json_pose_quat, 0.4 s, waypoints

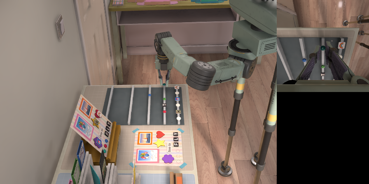R 531 -197 52, 0 0 -100, -93 37 0, 14. Base. Camera 1050 1100 1031, -22 -77 -60, -95 32 -6
{"arm": {"position": [0.531, -0.197, 0.052], "rotation": [0.000, 0.559, -0.829, 0.000], "gripper": 0.014}, "base": [0.000, 0.000, 0.000]}

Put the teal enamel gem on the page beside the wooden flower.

{"arm": {"position": [0.572, -0.046, 0.065], "gripper": 0.011}}
